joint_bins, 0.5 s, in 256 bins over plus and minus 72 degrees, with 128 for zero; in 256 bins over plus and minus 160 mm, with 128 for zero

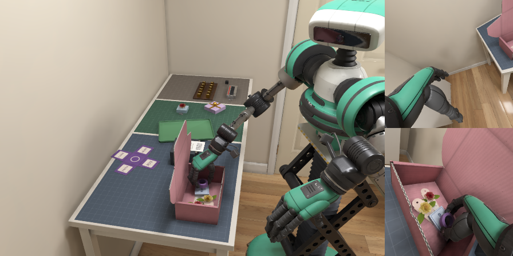R joints 34 25 -56 100 15 -70 46, 485 -19 46, 2 2 -100, 97 23 2, 35, tips 15 20 125, 24 69 125, 6 71 125, -10 43 56, -22 42 51. L joints -1 51 46 119 64 -103 0, 359 476 316, 0 0 -100, -100 0 0, 96, tips 15 12 123, 21 -106 124, 4 -106 125, -13 -107 122, -28 -104 102. Torso joints 353. Base. Camera 652 959 888, -11 -85 -51, -99 14 -2

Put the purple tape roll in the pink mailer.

128 128 128 128 128 128 128 109 127 119 129 129 133 128 128 135 130 128 128 128 128 128 128 128 128 128 128 128 128 128 255 128 128 128 128 128 128 128 128 128 128 128 128 128 128 128 128 128 128 128
